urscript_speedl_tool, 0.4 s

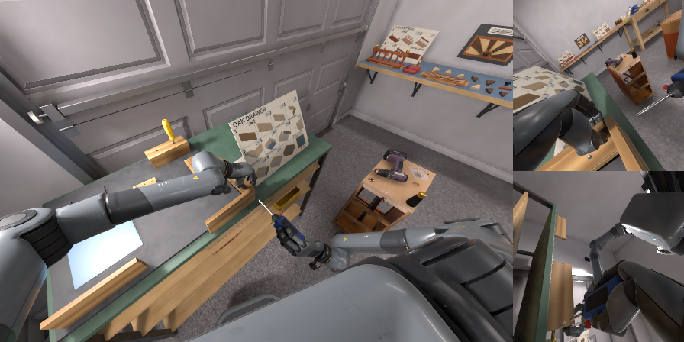R 97 595 244, -64 -8 76, -56 -62 -54, 36, tips 7 19 122, 25 68 124, 6 76 125, -14 67 121. L -34 553 412, 14 99 4, -76 13 -63, 12, tips 17 -34 123, 25 -63 125, 6 -62 124, -14 -62 120. Base. Camera 635, 0 75 66, 100 0 0

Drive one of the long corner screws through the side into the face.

speedl(in_tool([0.000, 0.000, 0.000, 0.00, 0.00, 0.00]), a=5) # right
rq_move(199) # right
set_thumb([0.000, 0.000, 0.000]) # right
set_index([0.000, 0.000, 0.000]) # right
set_middle([0.000, 0.000, 0.000]) # right
set_ring([0.000, 0.000, 0.000]) # right
speedl(in_tool([0.000, 0.013, -0.001, 0.10, -0.01, 0.01]), a=5) # left
rq_move(255) # left
set_thumb([0.000, 0.000, 0.000]) # left
set_index([0.000, 0.000, 0.000]) # left
set_middle([0.000, 0.000, 0.000]) # left
set_ring([0.000, 0.000, 0.000]) # left
set_base([0.000, 0.000, 0.000])
